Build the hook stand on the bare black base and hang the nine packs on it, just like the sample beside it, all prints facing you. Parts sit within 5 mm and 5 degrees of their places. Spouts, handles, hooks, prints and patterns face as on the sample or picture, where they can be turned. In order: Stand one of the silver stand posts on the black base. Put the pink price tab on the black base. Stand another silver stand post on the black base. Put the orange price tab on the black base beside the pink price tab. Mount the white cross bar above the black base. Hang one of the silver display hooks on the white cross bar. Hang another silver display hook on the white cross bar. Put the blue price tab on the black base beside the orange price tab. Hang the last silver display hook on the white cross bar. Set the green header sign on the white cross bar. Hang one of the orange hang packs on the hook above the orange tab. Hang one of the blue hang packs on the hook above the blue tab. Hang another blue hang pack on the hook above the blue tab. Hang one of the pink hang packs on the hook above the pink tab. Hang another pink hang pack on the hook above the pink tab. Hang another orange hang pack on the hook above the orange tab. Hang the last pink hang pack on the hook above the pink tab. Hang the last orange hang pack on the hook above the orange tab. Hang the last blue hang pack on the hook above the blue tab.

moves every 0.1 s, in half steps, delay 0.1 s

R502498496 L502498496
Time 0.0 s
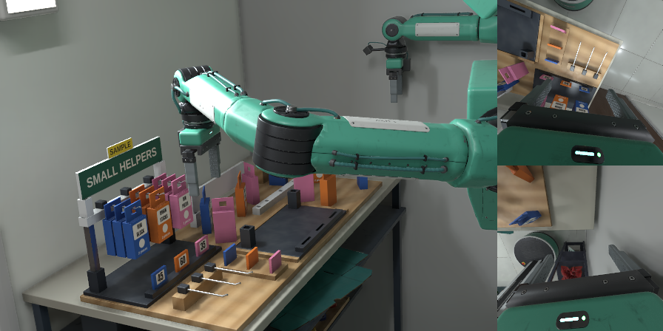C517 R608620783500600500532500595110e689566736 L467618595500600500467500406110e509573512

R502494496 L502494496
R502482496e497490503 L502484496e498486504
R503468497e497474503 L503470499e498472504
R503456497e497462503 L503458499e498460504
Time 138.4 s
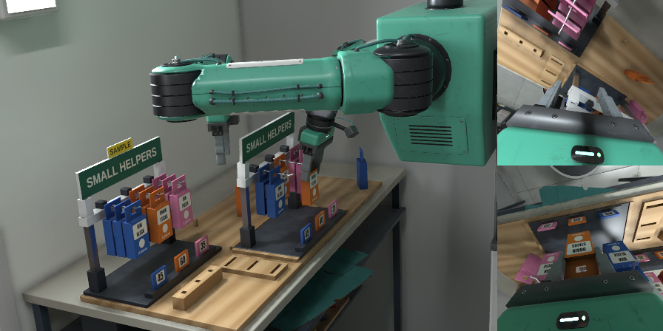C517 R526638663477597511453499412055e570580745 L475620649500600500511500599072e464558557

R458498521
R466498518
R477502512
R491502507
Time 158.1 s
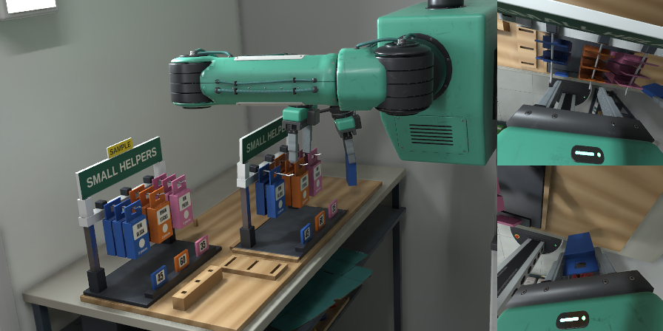C517 R561647719513599501500499600055e631559762 L522624657495600503547500588072e469559584

R458466399497518501500 L476486409498500499500
R459468398499518502500 L470490409
R461470398500516500500e392492484 L462490412499500497500
R462472397500516500500e388490478 L454490415499500497500
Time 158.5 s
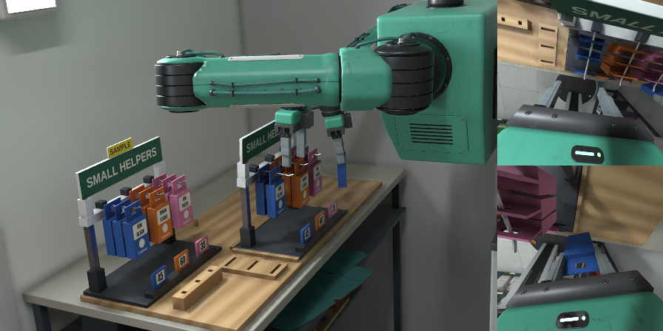C517 R552640698513599499513499599055e611558762 L516622639496600503547500588072e465556565

R463476393499518502500e389496470 L449490417497500497500
R469482391497518501500e390504462 L446490418
R470490392498518499500e389508455 L448490419
R467498394500518500500e388514446 L453488417498500499500
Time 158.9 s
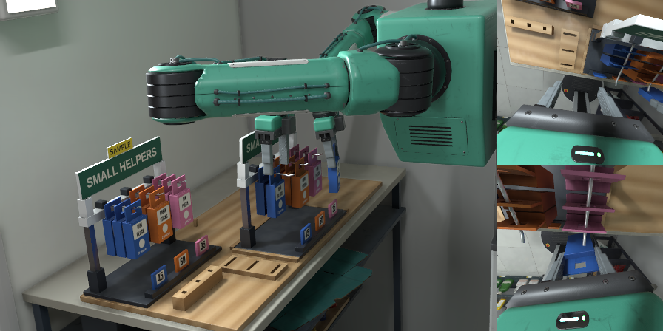C517 R543636672512599497527500596055e580557753 L503620619498600502547499588072e465555534

R456502399500516500500e394516442 L458490415
R445506405497516501500e401518431 L464492413499500497500
R437506414497518501500 L474492415
R432508425499516502500 L481490418498500499500
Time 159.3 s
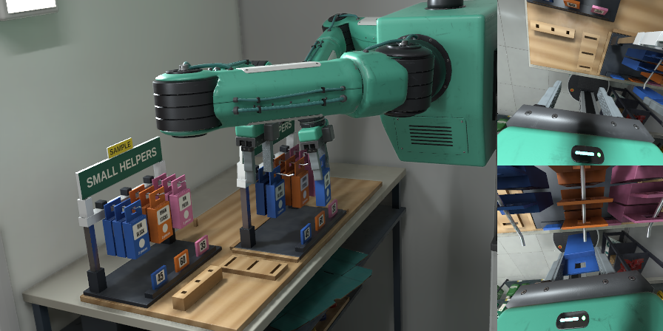C517 R534637654512599495538500593055e563560742 L496618603499600501547499588072e471555515

R438506441499512502500 L489492430e542496427
R455504459500510500500 L494494447498500499500
R475502478 L500496470
R490500493499502502500 L502496490
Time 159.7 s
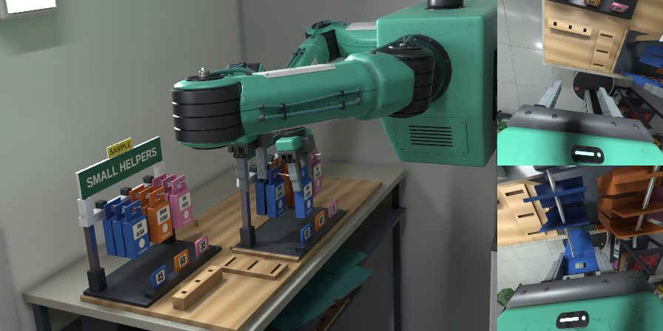C517 R521638641512599494546500589055e549563729 L493617588500600501547499588072e481555496

hold
hold
hold
hold
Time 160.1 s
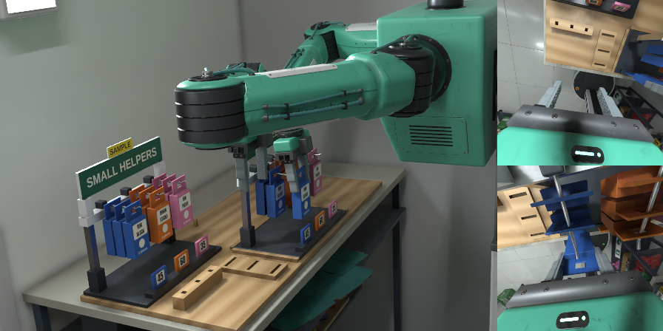C517 R521638641511599494546500589055e549563729 L493617588500600500548500588072e481555496

hold
R506500502 L504498502
hold
hold
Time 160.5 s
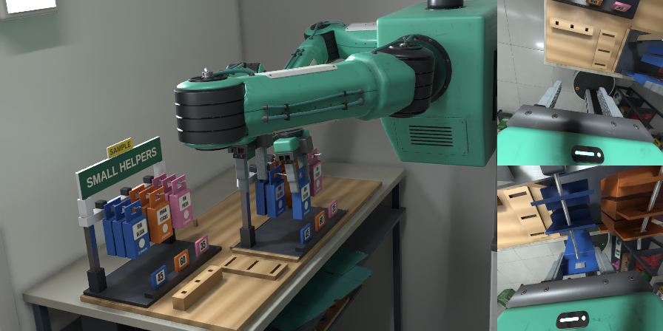C517 R521638641511599494546500589055e549563729 L493617588500600500547500588072e481555496

R504498502 L504498502
hold
R501498503
R491496507
R477496512
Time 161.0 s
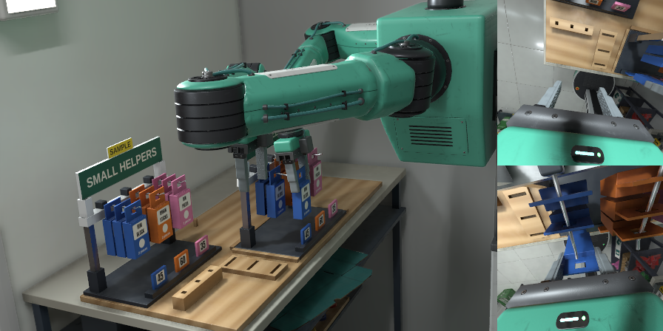C517 R521638642511599494546500589055e549563730 L493617588500600500547500588072e481555496

R470500515
R471506516
R476508516501500503500
R483506514
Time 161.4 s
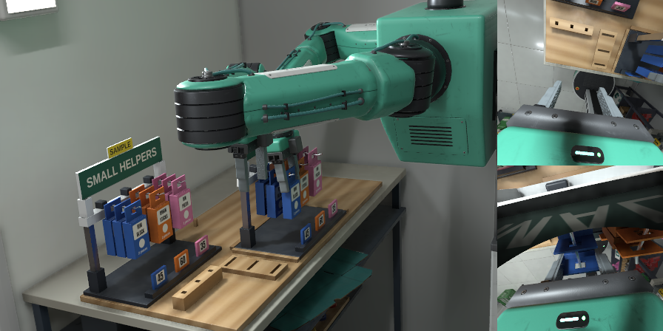C517 R513639645511599494546500589055e549564730 L493617588500600500547500588072e481555496

R492502508
hold
hold
hold
R502498501500500500517
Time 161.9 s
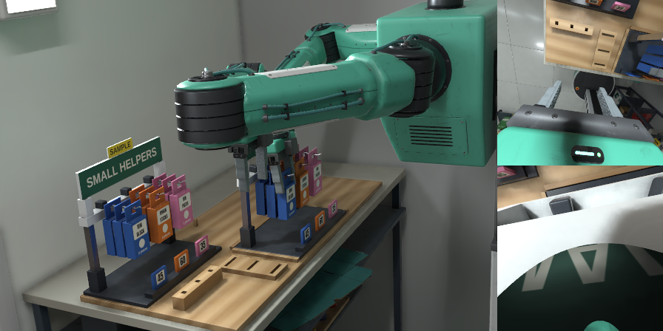C517 R512640646510599494546500589055e549564730 L493617588500600500547500588072e481555496

hold
hold
hold
R502488501e497490497
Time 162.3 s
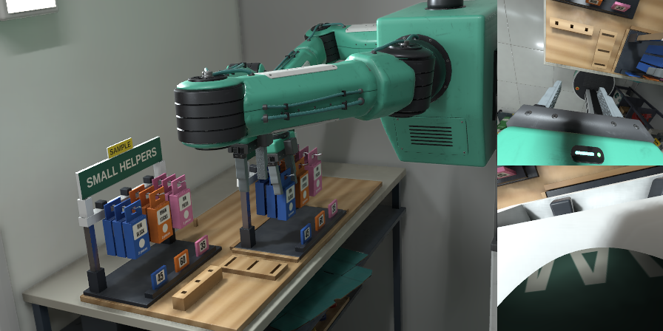C517 R512640646510599494546500589072e549564730 L493617588500600500547500588072e481555496

R501472503e501480503
R498456504e501472503
R496444505
R502444510
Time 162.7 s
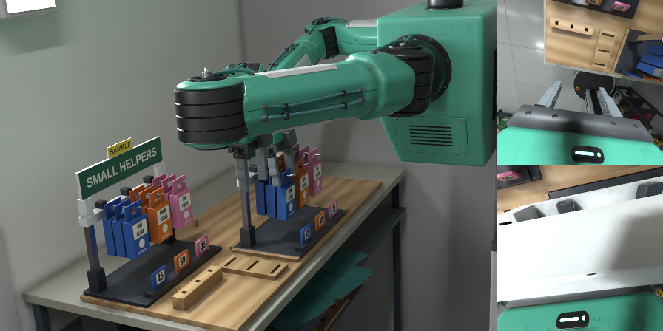C517 R511632647510599494546500589072e550559730 L493617588500600500547500588072e481555496

R515458520
R534466537
R551464554501500503500
R560462567
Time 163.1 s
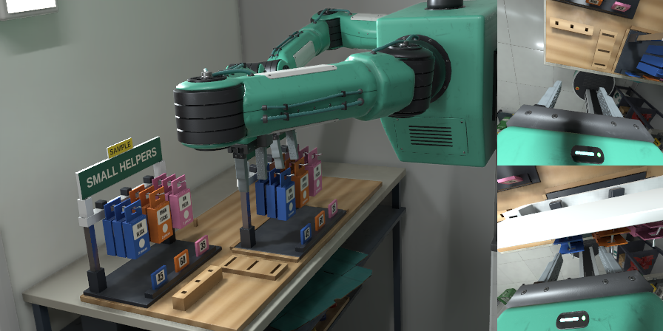C517 R517623654510599495546500589072e557554737 L493617588500600501547499588072e481555496

R566464574503500503500e581474561
R567470577502500505500e591478561
R568476579502500505500e601484559
R564486584505500504500e605490554
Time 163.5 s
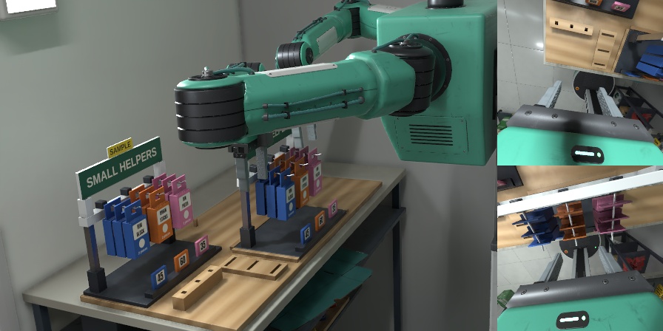C517 R529617668506600496546501589072e572550748 L493617588500600501547500588072e481555496

R560496589505500504500
R560500589503500503500
R562504588503500503500
R565502582505500504500
